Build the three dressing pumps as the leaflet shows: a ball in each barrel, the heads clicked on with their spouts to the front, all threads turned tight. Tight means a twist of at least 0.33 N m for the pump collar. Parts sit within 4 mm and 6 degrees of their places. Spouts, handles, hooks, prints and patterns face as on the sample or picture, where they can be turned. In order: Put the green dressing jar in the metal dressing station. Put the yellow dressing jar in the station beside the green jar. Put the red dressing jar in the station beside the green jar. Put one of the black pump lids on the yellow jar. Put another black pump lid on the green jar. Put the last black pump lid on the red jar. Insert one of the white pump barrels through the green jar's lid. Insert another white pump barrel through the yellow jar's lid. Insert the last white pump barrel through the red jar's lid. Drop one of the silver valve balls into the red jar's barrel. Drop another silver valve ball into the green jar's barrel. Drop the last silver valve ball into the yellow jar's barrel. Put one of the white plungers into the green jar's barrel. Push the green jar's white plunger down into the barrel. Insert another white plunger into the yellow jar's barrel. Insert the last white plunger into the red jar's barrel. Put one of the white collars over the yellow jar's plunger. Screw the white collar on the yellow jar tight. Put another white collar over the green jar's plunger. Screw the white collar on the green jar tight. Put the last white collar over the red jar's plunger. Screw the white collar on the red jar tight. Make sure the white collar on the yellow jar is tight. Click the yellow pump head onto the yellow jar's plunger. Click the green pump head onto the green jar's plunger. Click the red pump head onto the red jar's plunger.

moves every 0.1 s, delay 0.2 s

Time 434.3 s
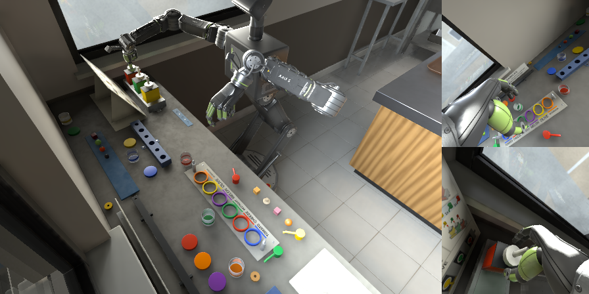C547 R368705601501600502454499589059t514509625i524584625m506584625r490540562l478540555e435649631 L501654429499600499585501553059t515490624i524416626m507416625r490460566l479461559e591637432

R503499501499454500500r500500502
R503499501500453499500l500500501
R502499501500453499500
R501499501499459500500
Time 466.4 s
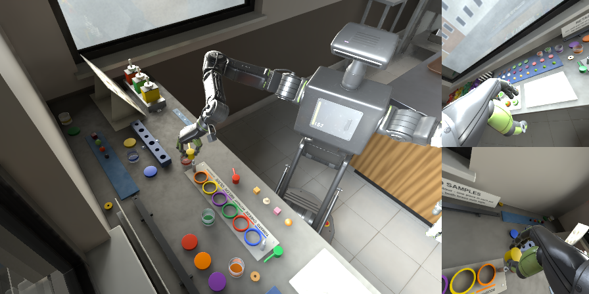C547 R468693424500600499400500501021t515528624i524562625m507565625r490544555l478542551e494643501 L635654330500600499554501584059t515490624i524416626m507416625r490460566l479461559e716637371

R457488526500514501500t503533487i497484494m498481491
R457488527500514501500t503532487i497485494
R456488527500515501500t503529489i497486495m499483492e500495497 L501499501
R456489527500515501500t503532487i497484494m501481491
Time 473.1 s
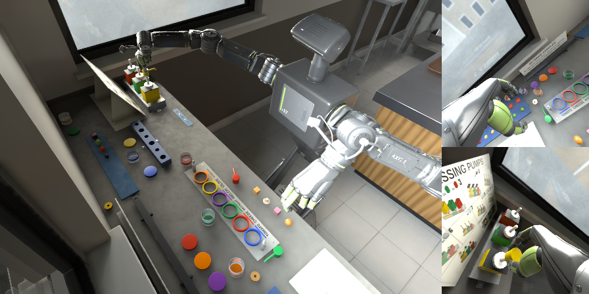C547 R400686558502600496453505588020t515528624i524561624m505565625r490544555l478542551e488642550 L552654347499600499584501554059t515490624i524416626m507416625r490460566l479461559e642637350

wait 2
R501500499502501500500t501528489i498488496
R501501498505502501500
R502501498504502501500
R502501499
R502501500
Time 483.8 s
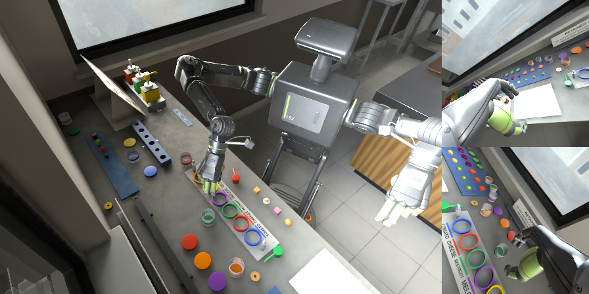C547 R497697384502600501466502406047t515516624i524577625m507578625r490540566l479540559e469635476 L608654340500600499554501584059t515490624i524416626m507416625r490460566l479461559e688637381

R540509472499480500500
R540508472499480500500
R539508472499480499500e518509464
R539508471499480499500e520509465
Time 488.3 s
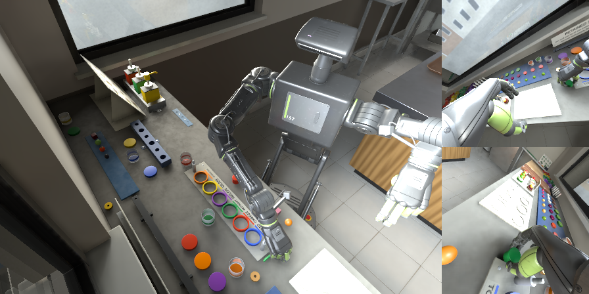C547 R551733344501600499555499417026t515524624i524565626m507565625r490540566l479540559e500667428 L608654340500600499554501584059t515490624i524416626m507416625r490460566l479461559e688637381

R500497502t503530489i498485495m499483493r500500497
R500489502t503531488r500500497l501501498
R499478501i498484494m500482492r500500497l501501498e499487499
R499464501t503532487r500500497l501501498e497478501
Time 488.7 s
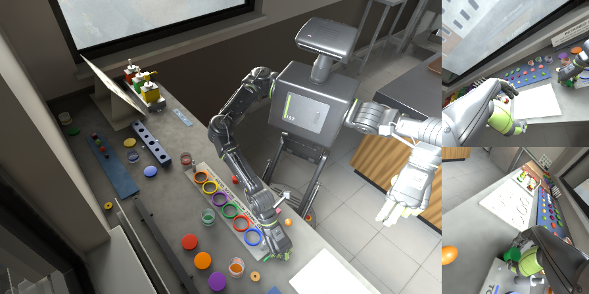C547 R551733344501600499555499417021t516528624i524564625m506565625r490540562l479540556e500667428 L608654340500600499554501584059t515490624i524416626m507416625r490460566l479461559e688637381

R498454503500501500500t503533486i497484494r500500497l500500498e496474502
R493451506500504500500t503534486m498481492l500500498e492471506
R485456512500507500500t503535485m498481491r500501498l500500498e486471512
R472469520500512500500i497484494m499480491l500501498e478472520
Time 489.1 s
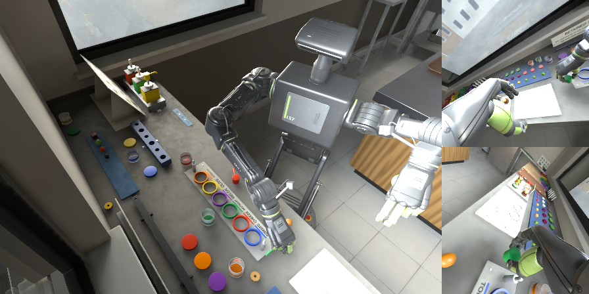C547 R550716344501600499554499416021t515528624i524564625m507565625r491540559l479541554e498658428 L608654340500600499554501584059t515490624i524416626m507416625r490460566l479461559e688637381

R462482528501517500500t504536483i497484494m500478489r499501499
R458487531501520500500t504539482i497485494m499476488r499501499
R458489531500520500500
R459489531500520500500r500501499
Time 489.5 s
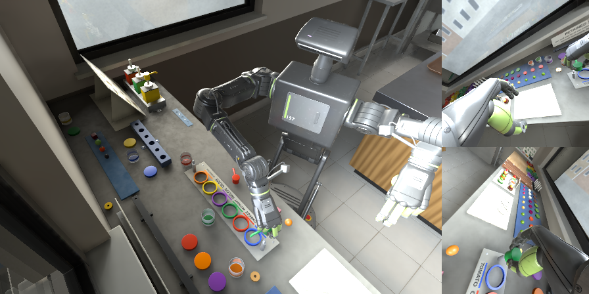C547 R537705353501600499536499407020t516528624i524561624m509566626r490541557l478542551e488645438 L608654340500600499554501584059t515490624i524416626m507416625r490460566l479461559e688637381

R459489531501520500500t506540481m493476488r500502499e481485533
R459489530501520500500t508540481i497488496e483487533
R459488530501519500500e484490534
R458488531501519501500e486492534
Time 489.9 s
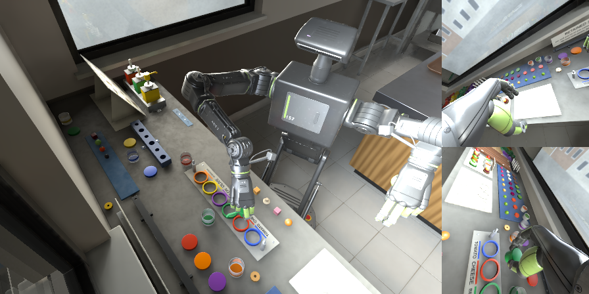C547 R519700367501600499506499400019t513528624i524560624m510566626r490543556l478542551e477638453 L608654340500600499554501584059t515490624i524416626m507416625r490460566l479461559e688637381

R458489531501520501500e488494534
R459489531500520500500i498486494m496475486e490496534
R459489530500519500500e491497534
R458489530501519501500t505536484i498487495m496476488
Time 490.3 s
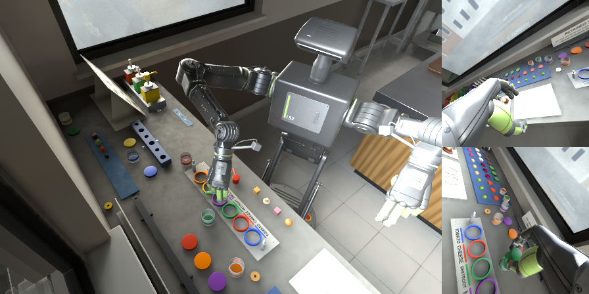C547 R501695380500600500476500403020t516529624i524561625m509566626r490543556l478542551e471635469 L608654340500600499554501584059t515490624i524416626m507416625r490460566l479461559e688637381

R459488530501520501500t505538483m495475488
R460489530501519500500t505539481m497475487
R461490528501518500500t503539481
R469492523501515501500t501537483i497488495m498478488e499499519
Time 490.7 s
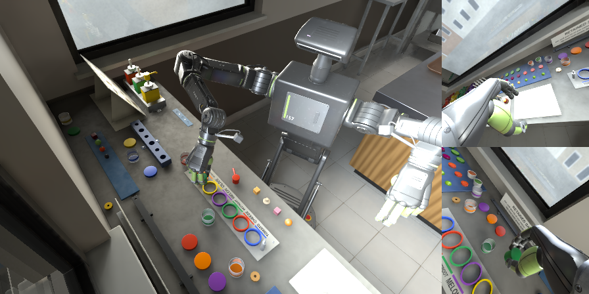C547 R482691393500600500449500414019t519528624i525561624m508565626r490543556l478542551e467635484 L608654340500600499554501584059t515490624i524416626m507416625r490460566l479461559e688637381

R479493516500510501500i497487495
R490496508500505501500t498535484m500479489
Rt497528489i497491497m495480491l500500499
Rt498527490
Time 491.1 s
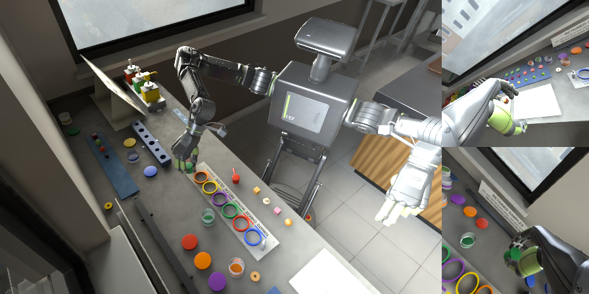C547 R470688401500600500433500426020t520529624i525562624m511565625r490543556l478542551e467635494 L608654340500600499554501584059t515490624i524416626m507416625r490460566l479461559e688637381

Rm499480491
Rt498527490m500481491
hold
R501499501
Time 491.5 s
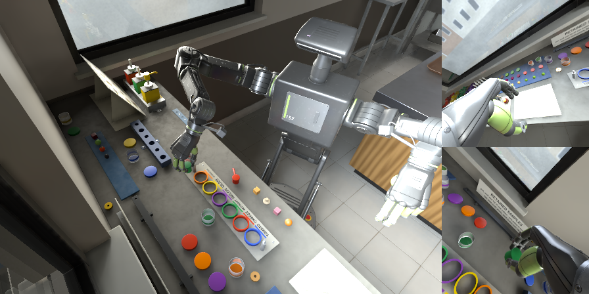C547 R470688401500600501432500426020t518529624i524562624m506565625r490543556l478542550e467635494 L608654340500600499554501584059t515490624i524416626m507416625r490460566l479461559e688637381

hold
R501499501
R501499501
Rt497527490
hold
B499498496
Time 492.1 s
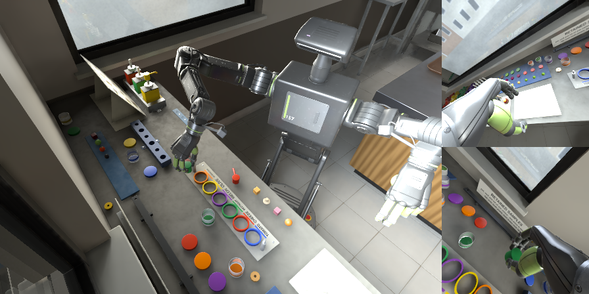C547 R470688401500600501433500426019t518529624i523562624m504565625r490543556l478542550e467635494 L608654340500600499554501584059t515490624i524416626m507416625r490460566l479461559e688637381

B497491485
B494481469
B490472454
R495500506499500499500 B487465443
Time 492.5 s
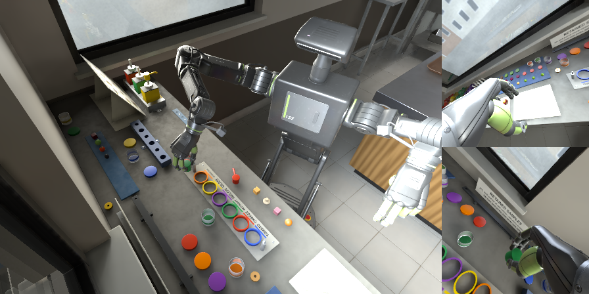C547 R469688404499600501431500427020t516528624i523561624m504565625r490543556l478542550e466635498 L605654340499600499556501583059t515490624i524416626m507416625r490460566l479461559e686637380

B485460436
B484458432
B483459432
Rt498527490i499493498m501480490 B485463437
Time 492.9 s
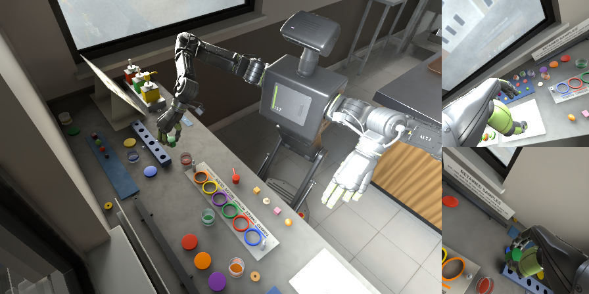C547 R449688439500600501420500440020t516528624i523561624m504565625r490543556l478542550e463636532 L573654354500600499569501572059t515490624i524416626m507416625r490460566l479461559e660637379

B488469447
B491476459
B494484474
B497493489
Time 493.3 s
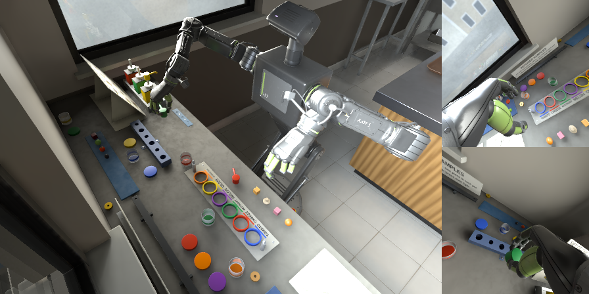C547 R435688483500600500410500456020t514528624i523561624m506565625r490543556l478542550e466635570 L541653376500600498581501558059t515490624i524416626m507416625r490460566l479461559e631637383

hold
hold
hold
hold
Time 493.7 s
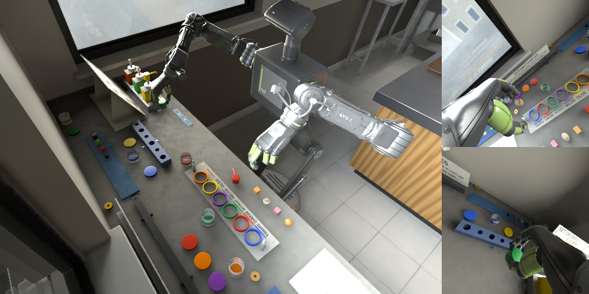C547 R434688493500600500408500460020t513528624i523560624m506566625r490543556l478542550e468635579 L533654382500600499584501554059t515490624i524416626m507416625r490460566l479461559e624637385

hold
hold
Rt502528490i499494498
hold
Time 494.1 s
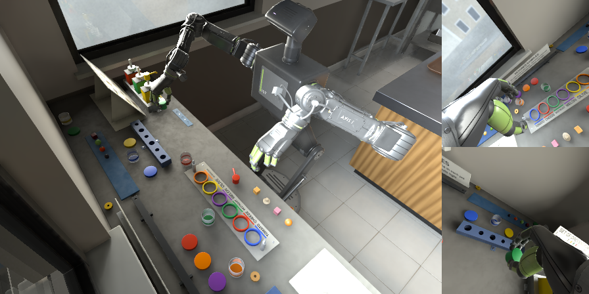C547 R434688493500600501408500460020t513528624i523560624m506566625r490543556l478542550e468635579 L534654381499600499584501554059t515490624i524416626m507416625r490460566l479461559e624637385

hold
R496497509500504500500
R490494520500508500500
R483490532500513500500
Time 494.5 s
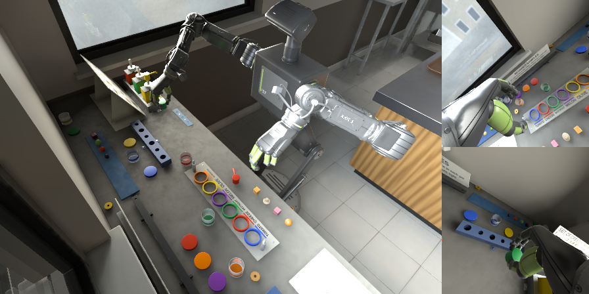C547 R434688493500600501408500460020t513528624i524560624m506566625r490543556l478542550e468635579 L534654381499600499584501554059t515490624i524416626m507416625r490460566l479461559e624637385

R478488541500518501500
R476487545500520501500e509503518
R475487545501520500500t503530489i499493498m499478489e508501514
R475488545501520500500t503532488m499477488e507502512
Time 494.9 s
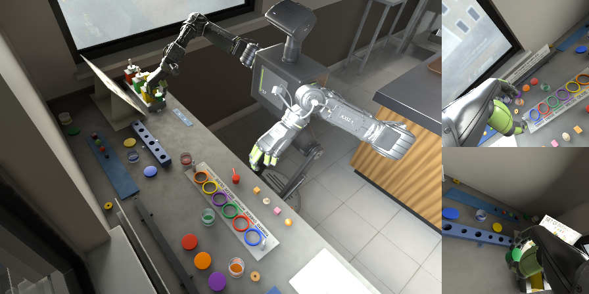C547 R427685506500600500402500478020t513528624i524560624m506566625r490543556l478542550e471637586 L534654381499600499584501554059t515490624i524416626m507416625r490460566l479461559e624637385

R475490545501520501500t504535485i498490497m498475487e506504511
R474492546501520501500i498491497m497476487e506504511
R474494546501520501500t504536485
R475496546501521501500t505535485i498493497
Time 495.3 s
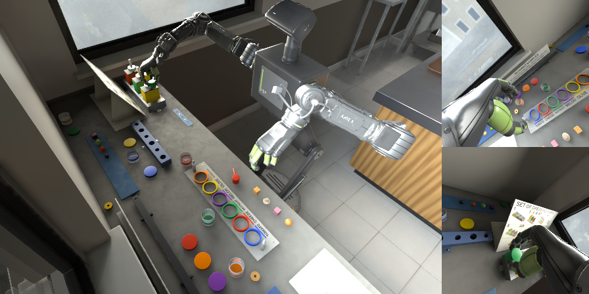C547 R415680525500600501400500509020t514528624i524560624m510565625r490543556l478542550e474639592 L534654381499600499584501554059t515490624i524416626m507416625r490460566l479461559e624637385

R475498546500521501500t504535485i498491497m501476487
R474498546500520501500t501533486
R474498546501520501500t498528489i498492497m501478489e498499497
R475498546501520501500t500533486i498492497m494477488e496497494
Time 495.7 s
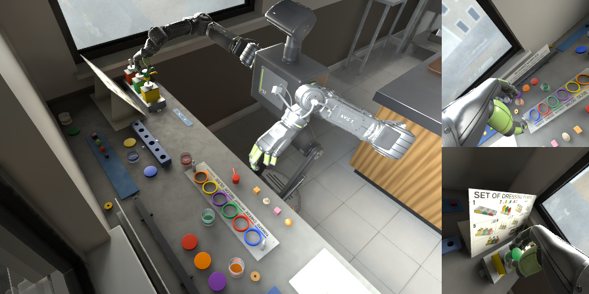C547 R404679546500600501408500539018t518529624i524561625m504565625r490543556l478542550e476641595 L534654381499600499584501554059t515490624i524416626m507416625r490460566l479461559e624637385

R475498545501520501500t505538483i498493497m493475487e495496491
R475501545501520501500t508540482i498492497m496473485e492496487
R477502541501519501500t506538482
R484508529501513501500t503537483i498489496
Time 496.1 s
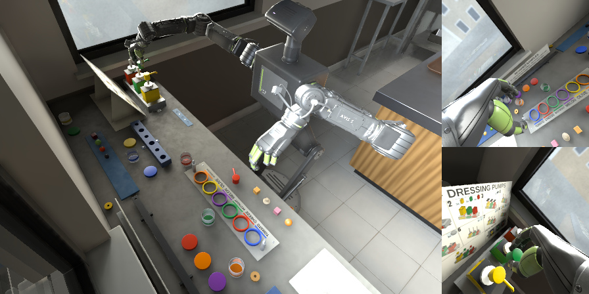C547 R392679567500600501424499566018t513529624i523559624m503566625r490543556l478542550e474640593 L534654381499600499584501554059t515490624i524416626m507416625r490460566l479461559e624637385

R492514515501507501500
R498510505t501534485i498491497m499474486
R501502501t500527490i499495499m499478489r500500499
Rt500526490i499496498
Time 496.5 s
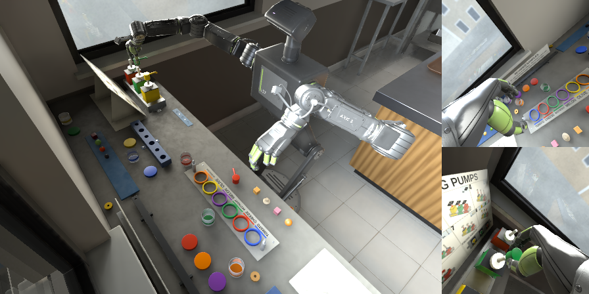C547 R384683580500600502440499580018t516529624i524560624m506566625r490543556l478542550e471641588 L533654381499600499584501554059t515490624i524416626m507416625r490460566l479461559e624637385

Ri499495498
hold
hold
R501498499
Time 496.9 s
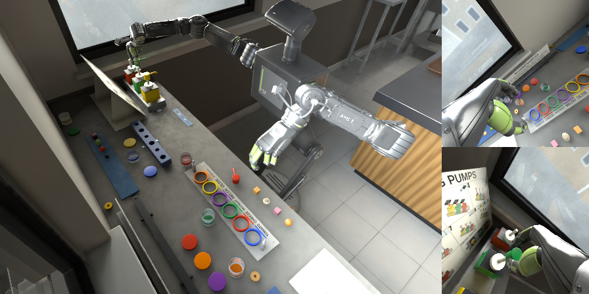C547 R384684580500600503440498580019t516529624i524560624m506566625r490543555l478542550e471641588 L534654381499600499584501554059t515490624i524416626m507416625r490460566l479461559e624637385

R501498498
hold
hold
hold
R501504500499497499500
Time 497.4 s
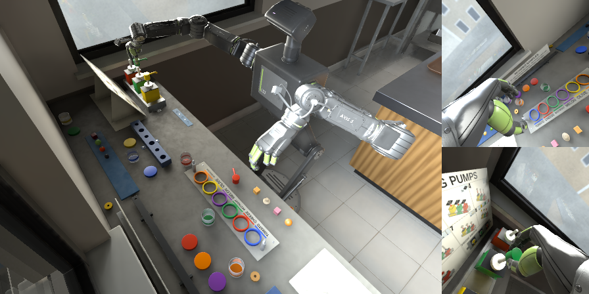C547 R384684580500600503440498580019t516529624i524560624m506566625r490543555l478542550e471641588 L534654381499600499584501554059t515490624i524416626m507416625r490460566l479461559e624637385

R501508499498494499500t499526491l500500501
R501507500498495499500
R501503500
R501501500
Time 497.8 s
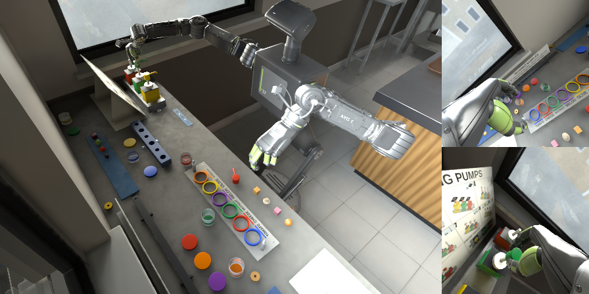C547 R384686579501600501436500576019t516528624i524560624m506566625r490543555l478542550e471642589 L534654381499600499584501554059t515490624i524416626m507416625r490460566l479461559e624637385

R501501500
R501503500
R502504500
R502504500
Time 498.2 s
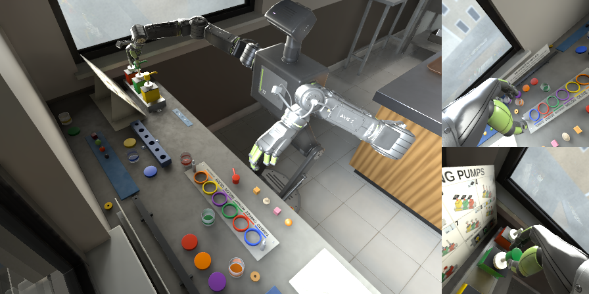C547 R384688579501600500435501576019t515528624i524560624m506565625r490543555l478542551e471643589 L534654381499600499584501554059t515490624i524416626m507416625r490460566l479461559e624637385

R501503500
R501501500
Rt500528490i499496499
hold
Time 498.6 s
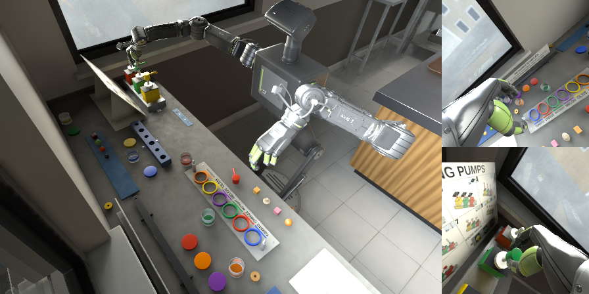C547 R384690579501600500435501576019t515528624i524560624m506565625r490543555l478542551e471644589 L534654381499600499584501554059t515490624i524416626m507416625r490460566l479461559e624637385

hold
R501502500
R501506500
R502507500
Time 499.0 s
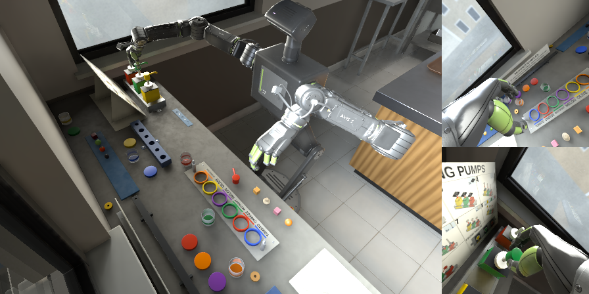C547 R384690579501600500435501576019t515528624i524560624m506566625r490543555l478542551e471644589 L534654381499600499584501554059t515490624i524416626m507416625r490460566l479461559e624637385

R501508501t500531488i498494498m499476487
R501508501t501535485i498492497m499475486
R501511501t502539482i498490496m499473485
R501511501i498491497
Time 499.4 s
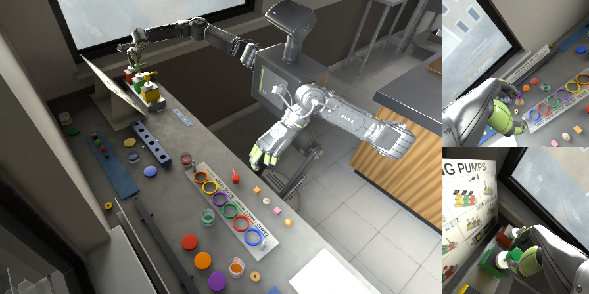C547 R384692579501600500435500576019t515528624i523559624m506565624r490543555l478542551e471644590 L534654381499600499584501554059t515490624i524416626m507416625r490460566l479461559e624637385

Rt505539481i498486494m500479492
hold
hold
hold
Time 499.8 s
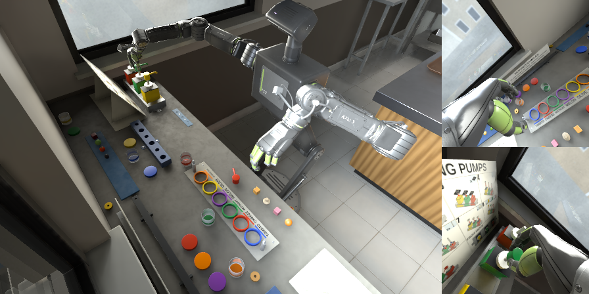C547 R384692579500600500435500576017t515530624i524558623m505566624r490543555l478542551e471645590 L534654381499600499584501554059t515490624i524416626m507416625r490460566l479461559e624637385

hold
hold
R502505503500503499500
R504501503500505499500t503529488i497490496m500482494
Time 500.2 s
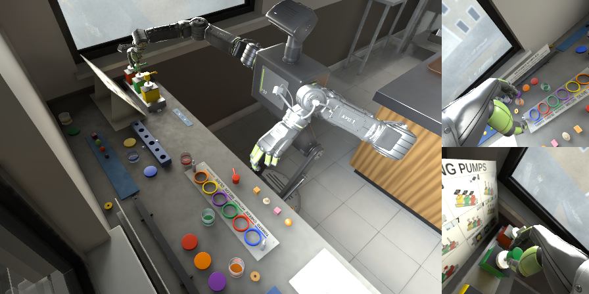C547 R384692579500600501435500576017t516530623i524558623m505566625r490543555l478542551e471645590 L534654381499600499584501554059t515490624i524416626m507416625r490460566l479461559e624637385

R503500502t501510497i499497499m500493498
R502500501t500499500i500501500m500500499
Rt500497500i501502500m500503500
Rt500496500i500504500m500505500
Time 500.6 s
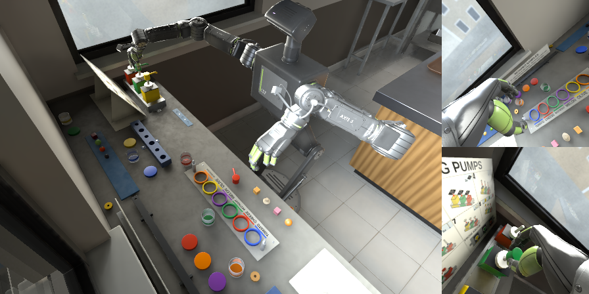C547 R384692580501600501438500579019t516529624i524560624m505567625r490543555l478542551e471644589 L533654381499600499584501554059t515490624i524416626m507416625r490460566l479461559e624637385

Rt500487500i501515501m500513500r500498504l501499504
R502499501i500519501m501512500r500499504l500499503
Rt500492500i499514501m501504500r500498507l501498505
R501498500i498504500r500499504l500500503
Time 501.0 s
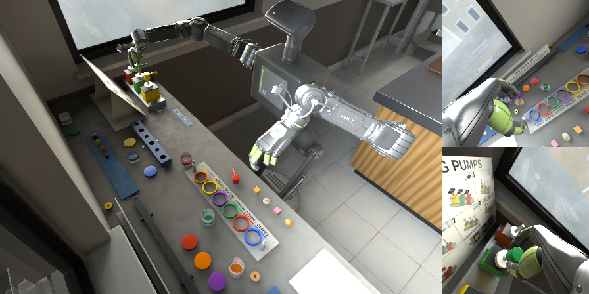C547 R385692580501600501438500579038t516520624i525570625m505577625r490542557l478541553e471645590 L534654381499600499584501554059t515490624i524416626m507416625r490460566l479461559e624637385

Rt499500500r500500502l500501503
Ri500498500r500500502l500500502
Rt500505500i500495500m500495500r500499504l501499503
R503496501499501501500
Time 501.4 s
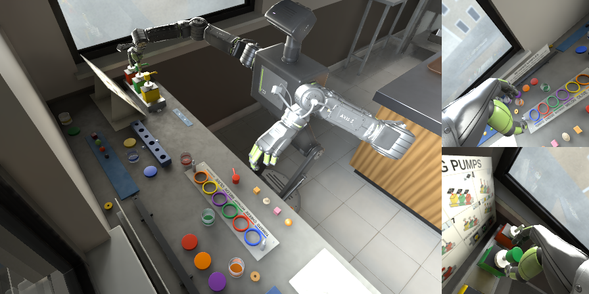C547 R385692580501600501438500579047t515515624i524578625m506578625r490541562l478541557e471645590 L534654381499600499584501554059t515490624i524416626m507416625r490460566l479461559e624637385

R505494501498501502500i500496500m500495500r500500502
R504495501t500504500i500496500m500495500
Ri500496500m500495500
Rt500503500i500496500m500495500
